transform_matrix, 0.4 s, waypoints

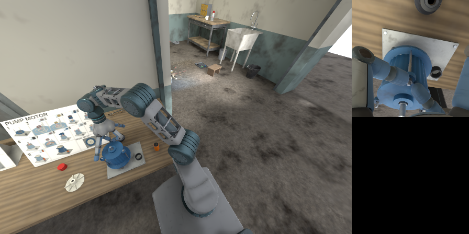R 479 329 132, -23 -1 -97, -53 -84 13, 12, tips 0 -16 127, 124 0 138, 0 15 128, -124 0 138. Base. Camera 13 132 734, 62 -27 -74, -39 -92 0
matrix: 0.816 -0.532 -0.226 0.479 -0.547 -0.837 -0.006 0.329 -0.186 0.128 -0.974 0.132; gripper: 0.012; thumb: 0.000 -0.016 0.127; index: 0.124 0.000 0.138; middle: 0.000 0.015 0.128; ring: -0.124 0.000 0.138
base: 0.000 0.000 0.000

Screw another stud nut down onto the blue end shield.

matrix: 0.814 -0.535 -0.225 0.479 -0.550 -0.835 -0.005 0.329 -0.185 0.128 -0.974 0.133; gripper: 0.001; thumb: 0.000 -0.011 0.127; index: 0.125 0.000 0.137; middle: 0.000 0.009 0.128
